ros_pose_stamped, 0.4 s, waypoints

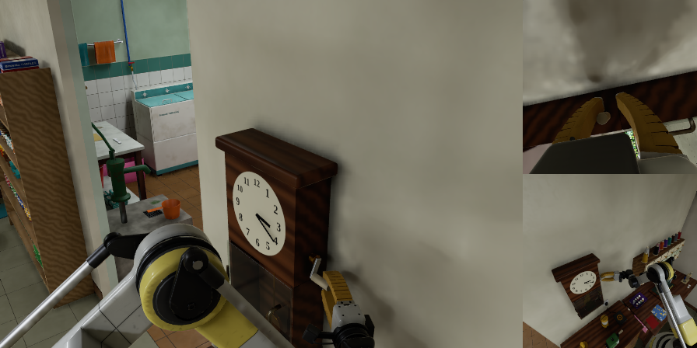R 685 -237 1473, 82 57 -1, -2 1 -100, 26. Camera -104 -501 2102, 80 44 -41, 47 -88 -1
pose: {position: {x: 0.6849, y: -0.2372, z: 1.4730}, orientation: {x: -0.625, y: 0.334, z: -0.320, w: 0.628}}
gripper: {position: 0.0258}

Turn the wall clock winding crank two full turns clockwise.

pose: {position: {x: 0.6547, y: -0.2243, z: 1.5046}, orientation: {x: -0.628, y: 0.324, z: -0.326, w: 0.628}}
gripper: {position: 0.0207}
